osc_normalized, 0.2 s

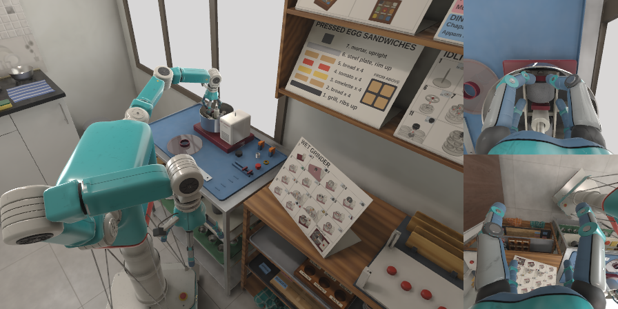R 315 -367 395, 0 0 -100, 0 100 0, 126, tips 0 -73 123, 72 0 123, 0 72 123, -72 0 123. L 358 737 147, -16 20 -97, 14 97 18, 54, tips 0 20 123, 20 0 123, 0 -48 123, -48 0 123. Base. Camera 384 -833 1035, 5 78 -63, 100 -7 0

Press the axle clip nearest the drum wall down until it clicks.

[0.000, 0.000, 0.000, 0.000, 0.000, 0.000, -1.00, 0.000, 0.000, 0.000, 0.000, 0.000, 0.000, 0.000, 0.000, 0.000, 0.000, 0.000, 0.000, -0.004, 0.005, -0.015, 0.010, 0.007, -0.001, 0.14, 0.000, 0.000, 0.000, 0.000, 0.000, 0.000, 0.000, 0.000, 0.000, 0.000, 0.000, 0.000, 0.000, 0.000, 0.000]
